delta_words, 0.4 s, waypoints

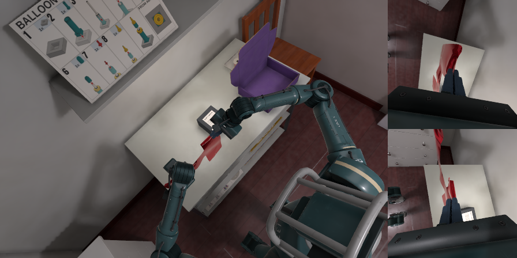R -97 898 405, -58 81 -7, -65 -41 63, 2. L -251 900 249, -35 91 23, -65 -41 64, 2. Base. Camera 1247, -18 88 43, 98 20 0

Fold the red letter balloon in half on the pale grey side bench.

R down 1 tipaway 0 close 2 L right 0 tipaway 0 close 2 B500500500
